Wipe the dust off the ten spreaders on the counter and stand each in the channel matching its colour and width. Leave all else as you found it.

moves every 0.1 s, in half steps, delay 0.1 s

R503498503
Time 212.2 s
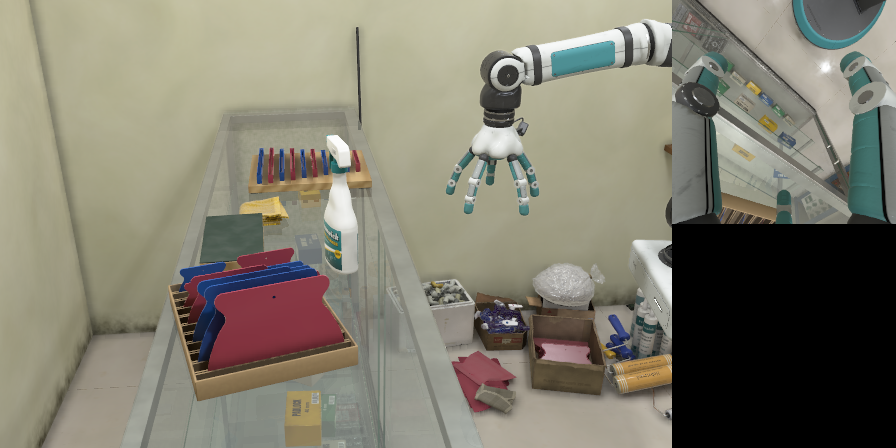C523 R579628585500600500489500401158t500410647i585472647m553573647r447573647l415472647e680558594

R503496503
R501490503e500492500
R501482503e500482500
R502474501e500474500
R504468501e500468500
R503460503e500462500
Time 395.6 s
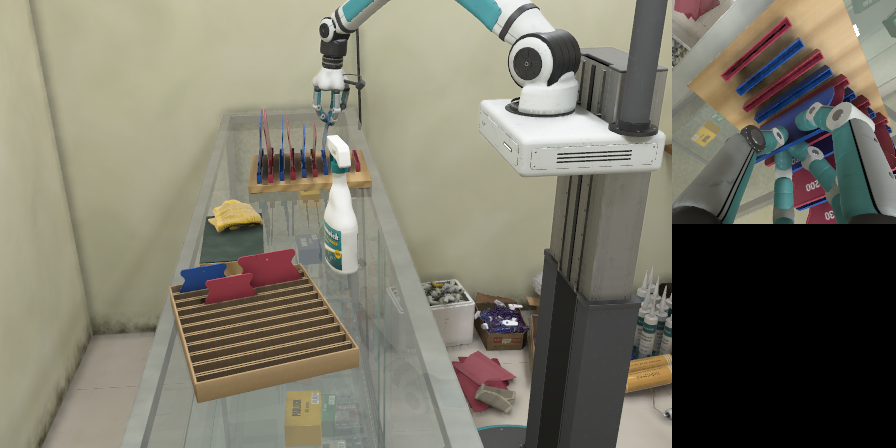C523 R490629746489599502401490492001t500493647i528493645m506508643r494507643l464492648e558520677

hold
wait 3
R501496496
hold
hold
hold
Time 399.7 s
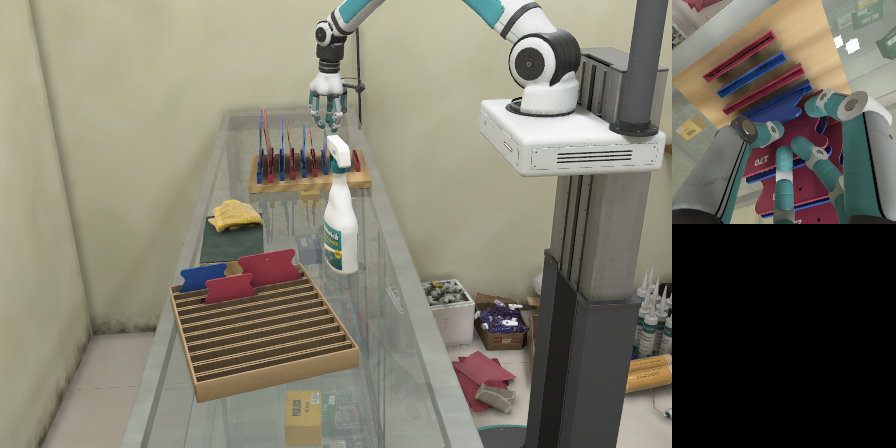C523 R489627729494600503404495473015t500486647i543487646m509512646r491513647l457486647e558510666

R484484359495458488500
R478494359495462490500
R473500359494464492500
R471504361496464492500
R469506360497464495500
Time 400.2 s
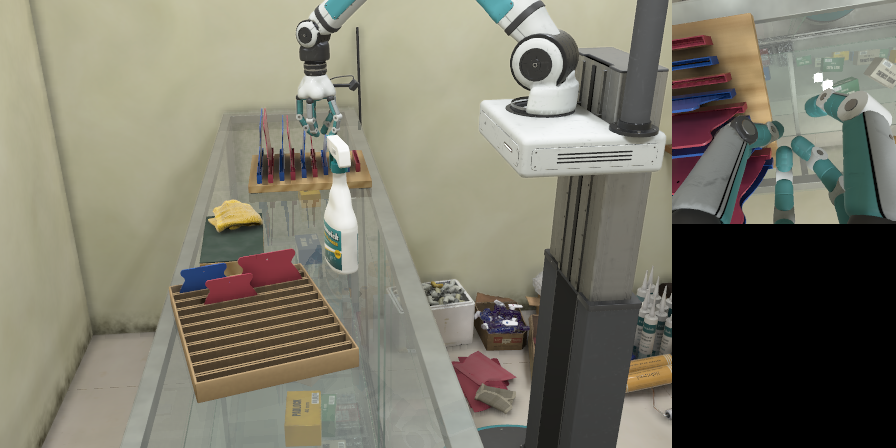C523 R483625692503600499420502440015t500486647i543487646m509513646r491514647l457486647e554503650

R469506360497466497500
R471506361497466497500
R472506363497464497500
R474506362497462497500
R477506361499464497500
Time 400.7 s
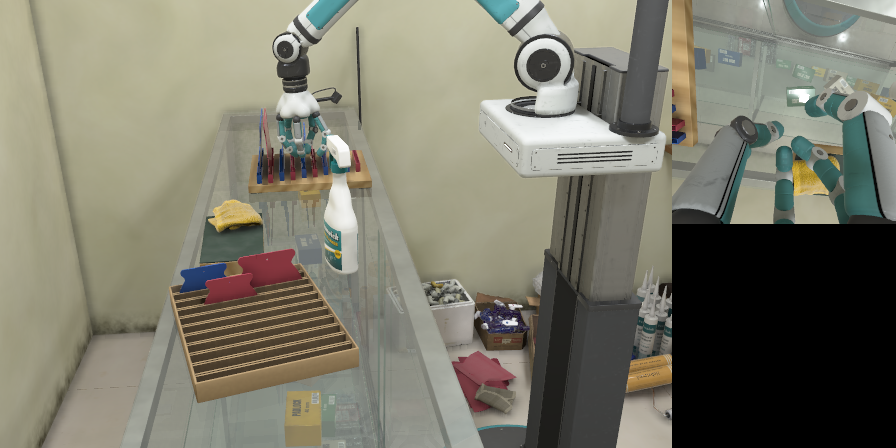C523 R475627655507600500444504417015t500486647i543487646m509513646r491514647l457486647e549502634

R479504361498464499500
R481504362498464499500
R481504360498466499500
R483506360497466501500
R485508361497464501500
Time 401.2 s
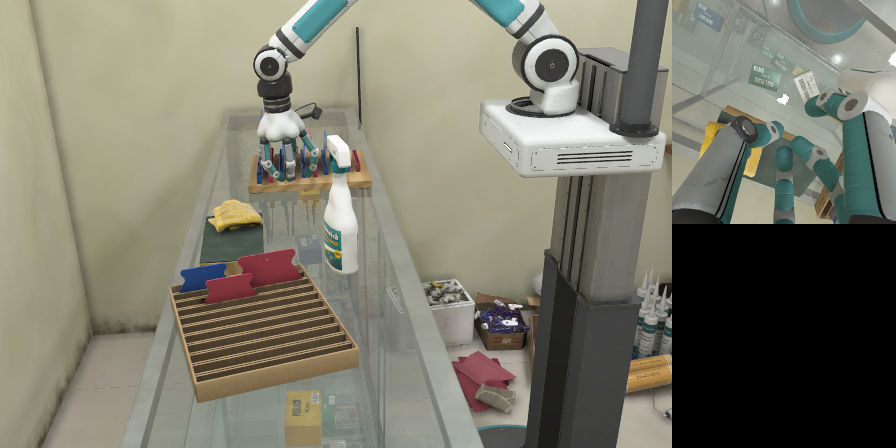C523 R469628617509600502474504403015t500486647i543487646m509513646r491514647l457486647e545505617

R487506362497464503500
R490506360497464503500
R491506361498460506500
R493508363500458506500
R495512370499458508500
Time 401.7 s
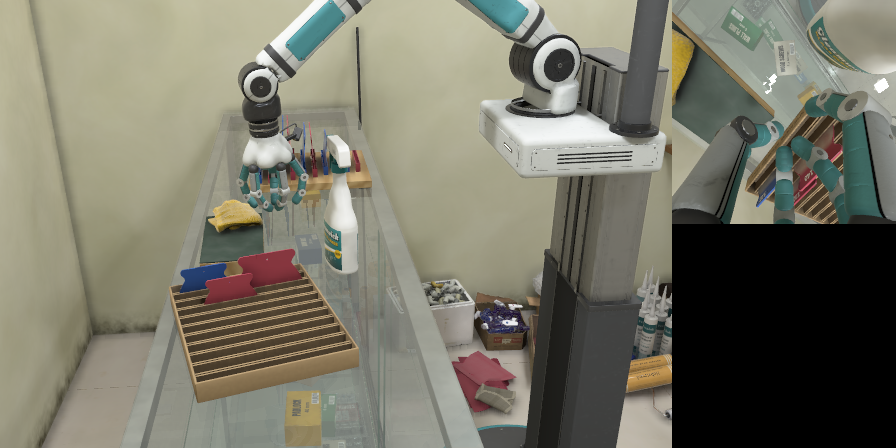C523 R465631579504600504509504401015t500486647i543487646m509513646r491514647l457486647e543511600

R497516384499462508500
R500524420498472506500
R501530458499484504500
R502520488
R503506499
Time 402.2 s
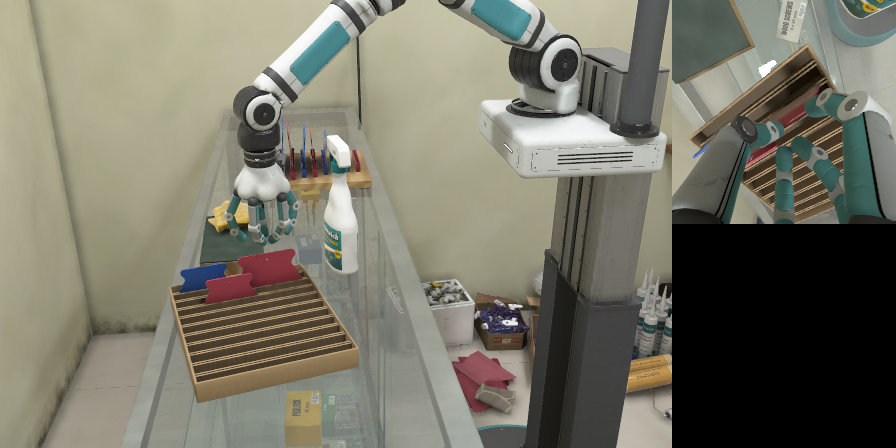C523 R464637556499600505534505406015t500486647i543487646m509513646r491514647l457486647e542518590

hold
hold
hold
hold
R502498507
hold
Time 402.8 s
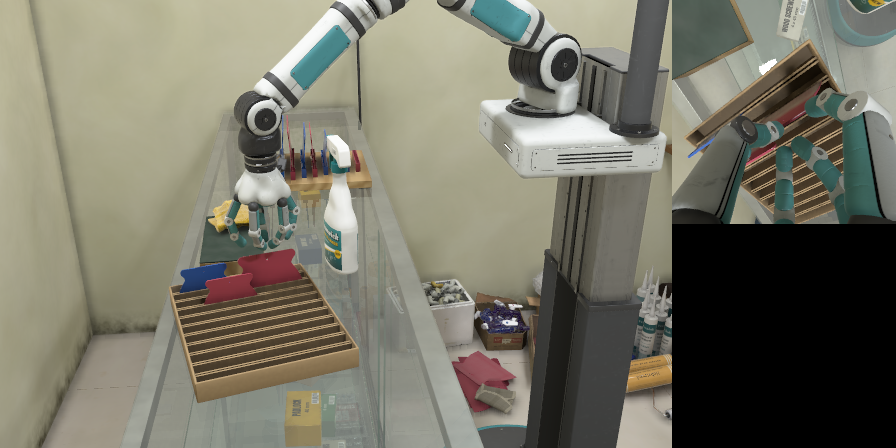C523 R464637556499600505534505406015t500486647i543487646m509513646r491514647l457486647e542518590

hold
hold
R501512503501500503500
R503528503
R504534501502498501500
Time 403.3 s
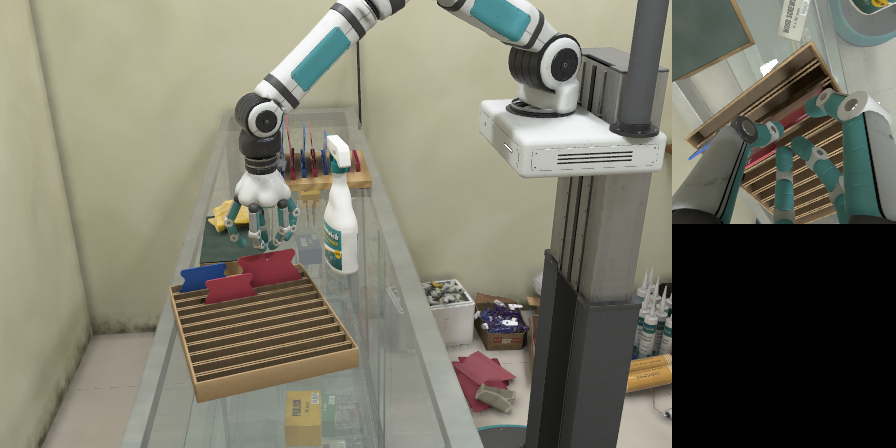C523 R464640557498600505534506406015t500486647i543487646m509513646r491514647l457486647e541519590

R503532503
R501528503
R503524503
R503514503
hold
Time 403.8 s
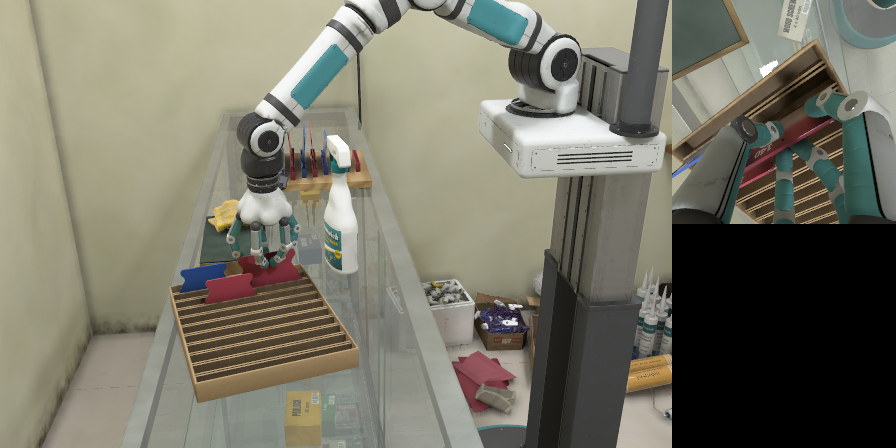C523 R464648557498600506535506406015t500486647i543487646m509513646r491514647l457486647e539523588

hold
Rt500508499i493502501m496495500r503495500l509503500
Ri494501502m492490493r507489493l508502501
Ri494502501m492490493r507489493l508502500
Rt500503499i492502500m492490492r508490492l509503499
Rt500505497i491503499m492491492r508491492l508503499
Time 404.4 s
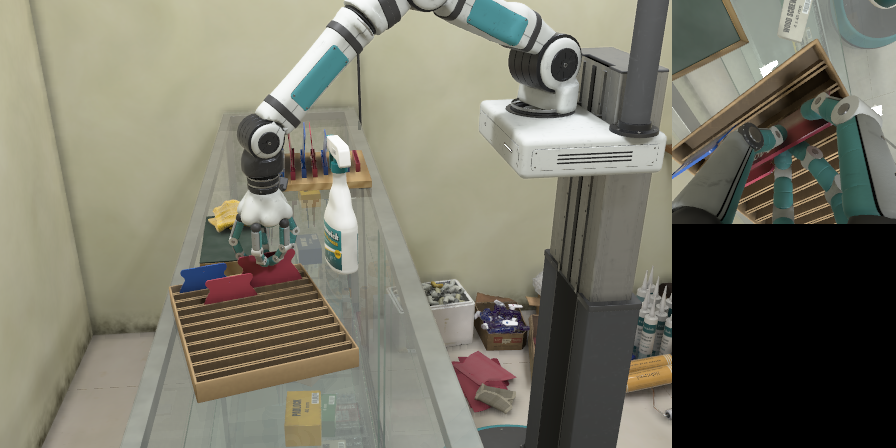C523 R464648557498600506535506406002t500491647i537488648m506506643r493506644l466488648e539523589

Rt500508495i492503499m492491492r509491492
Rt500510494i494502499m492491492l507503499
Rt500512494i492503499r509491492l508504498
Rt500513493i491504498m491491492l508505497
Rt500514492i492505498l506506497
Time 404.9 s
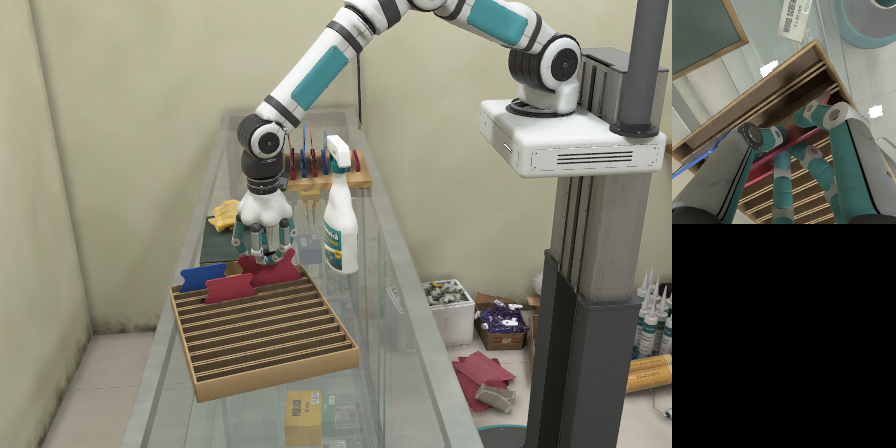C523 R464648557498600506535506406000t500492647i526490647m505506643r494506643l475491647e539523589

Rt500515492i495505498r509492492l503506498
Rt500515491i500504498l499506498
R501492503
R501470503
R501444503
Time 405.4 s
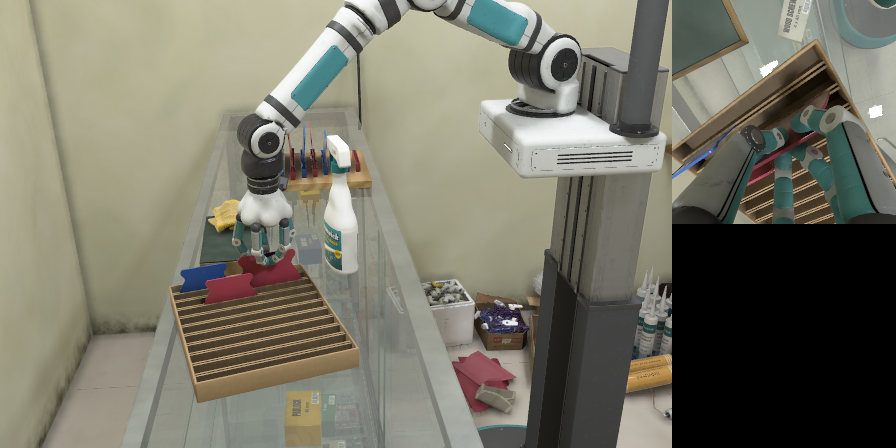C523 R464647557498600506535506406000t500494646i523492645m505507643r494507644l476493645e540522589

R502424501497502503500
R501416503495508509500
R494420513488522524500
R484432531482536536500
R474454569482546543500
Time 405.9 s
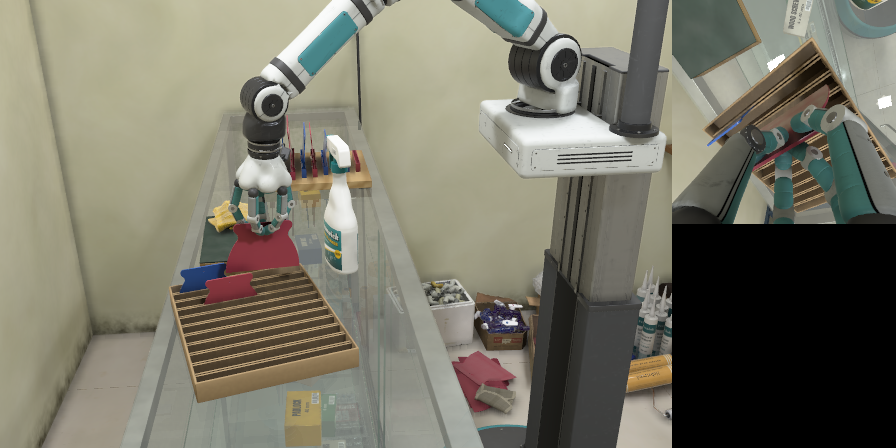C523 R462628558486599501523504403001t500494646i524492645m505507644r494507644l475493645e550507595

R463476604485552541500
R458494625482552538500
R458502632475552534500
R464504633467550532500
R472504629459548529500
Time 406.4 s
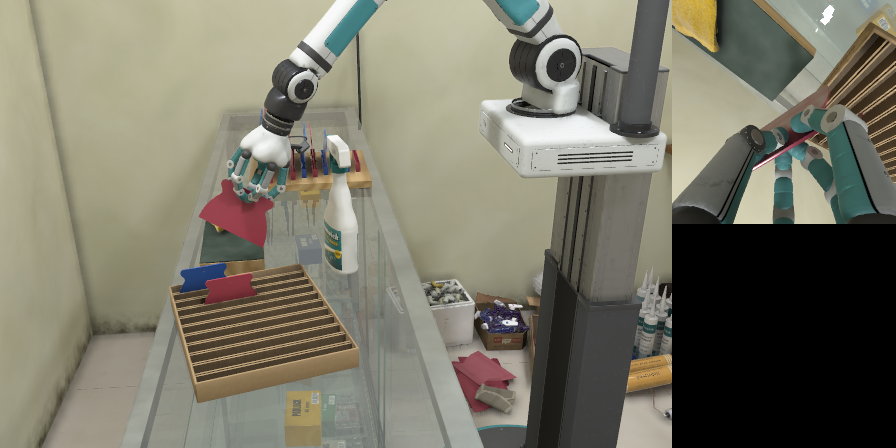C523 R451624586452588497478485404001t500494646i524492645m505507644r494508644l475493645e553499609

R484506623456546528500
R493510615454544527500
R500518607452538525500
R509526599450536524500
R515536593446532525500
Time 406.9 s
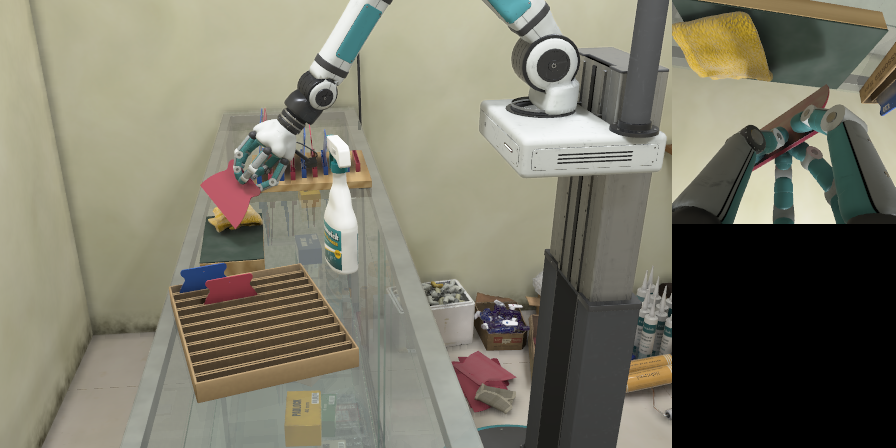C523 R447627616430570487454441434001t500494646i524492645m505507644r494508644l475493645e550501625

R521540586444528524500
R525542575447522523500
R524536564452518520500
R518528548462512515500
R513518531474508511500
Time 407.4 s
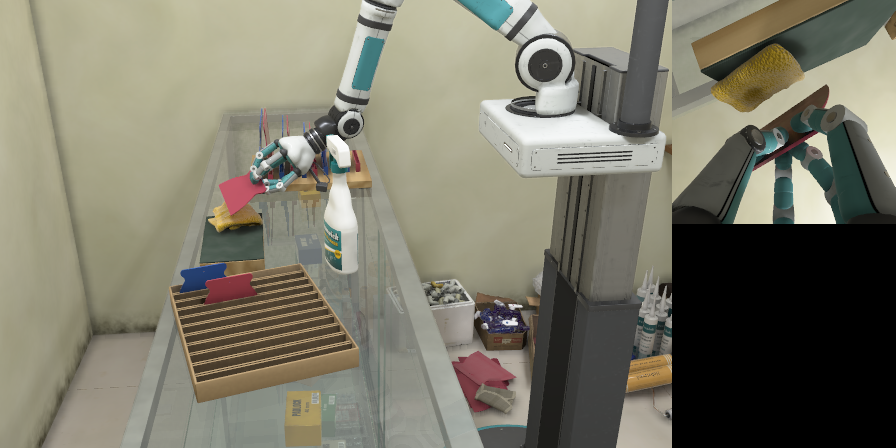C523 R452637636415546476458412479001t500494646i524492645m505507644r494508644l475493645e541514642

R508508515486504506500
hold
hold
hold
hold
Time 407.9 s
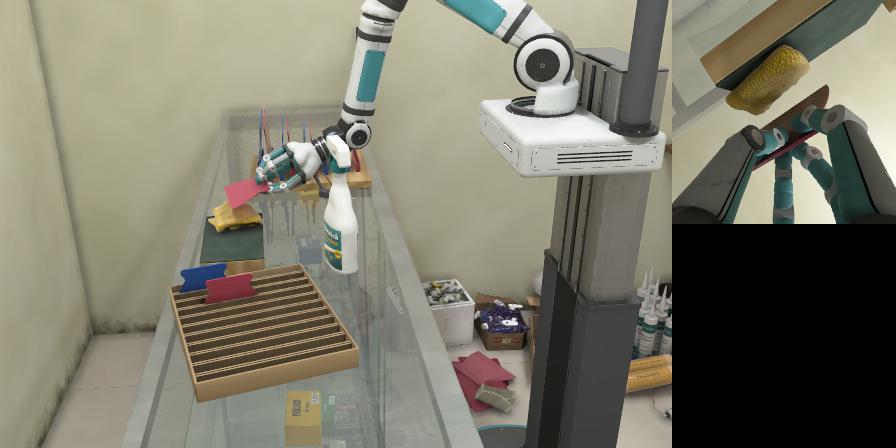C523 R453639639412541474461409489001t500494646i524492645m505507644r494508644l475493645e539517645

hold
hold
R503498499
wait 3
R502520501499500502500
R504540501499498502500
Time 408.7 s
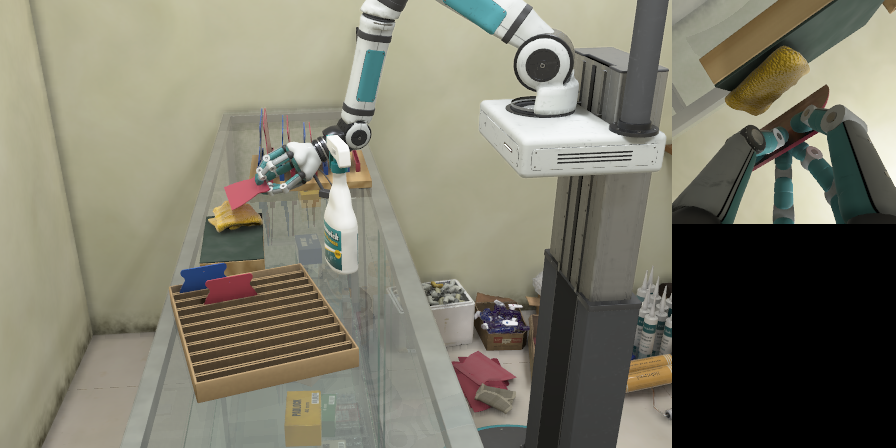C523 R453639638412541474461409489001t500494646i524492645m505507644r494508644l475493645e538518645

R503558503
R501558503
R504552495500498500500
R507538490500496500500t500500499i505499502l497497502
R510522482498490499500t500500498i508498503l495496503
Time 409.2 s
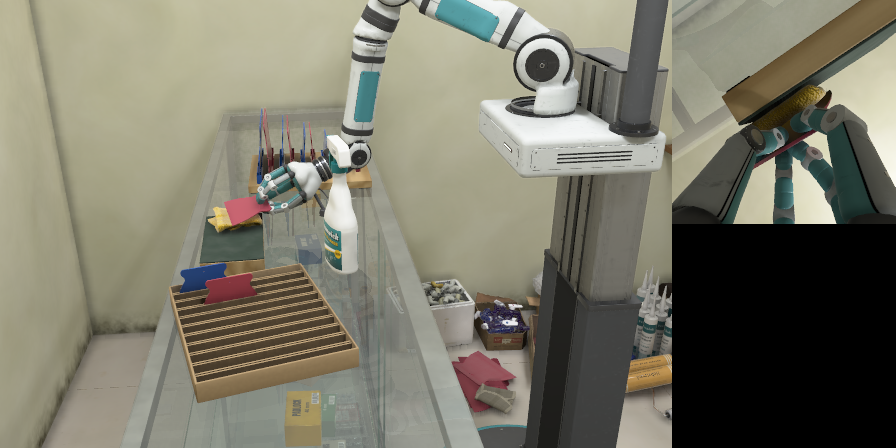C523 R453653638412540473462408488002t500494646i524492645m505509644r494509644l475493645e532530647

R515510473499484497500t500501497i510499504l494497503
R527504460497476497500t500505496i509503503l493502503
R538502451495470496500t500508495i504507500l495507501
R536500459497472497500t500512495i498511497l499510499
R527500475499480496500
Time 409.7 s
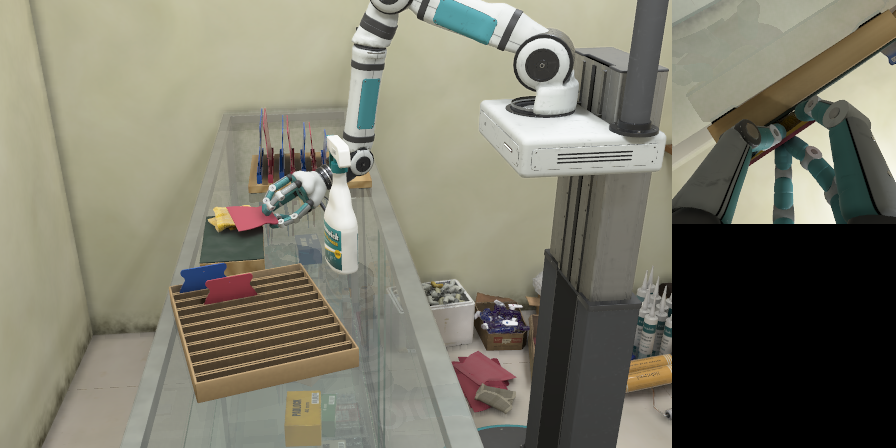C523 R459655629419539456464408484003t500490646i533487649m505507643r494508643l469489649e532531649

R508500494499494496500t500506499i499510498l507502497
R490500512501508498500t500506498i501508499r509488491l509498497
R473500531502522501500t500508496i499509498r508489491l510496496
R466502548504532499500t500509495l508498497
R469500566504540499500t500510493l503500498
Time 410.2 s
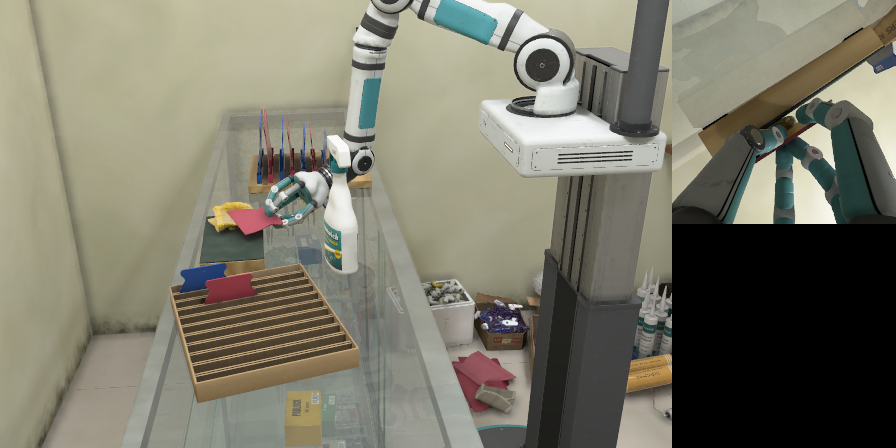C523 R457655631417539460464408485003t500492647i531490648m506508644r494508644l478489645e532532648

R476500576506544500500t500510492i500507499l497504501
R490500577506544500500
R501500570505540497500
R508500555505530497500t500504499i499505499l492507503
R510500535505520497500t500505499i497505498l490507503
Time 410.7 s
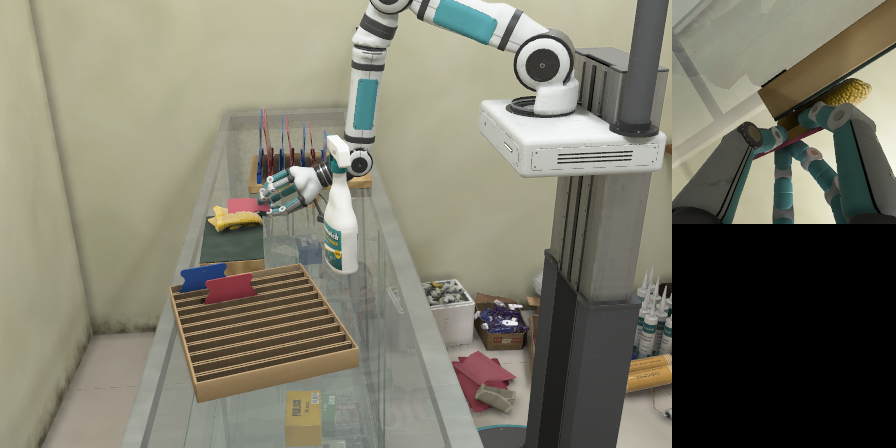C523 R452655650408539493461408494002t500492646i532495647m504509644r493507643l476487646e532531648

R506500508503506499500t500507498i497507497l490507502
R499498483501492498500t500508497i497508497l493508500
R494498458496478499500t500508496i497508497l496509498
R496498438496468499500t500508495i497508497l499510498
R506500427495460496500
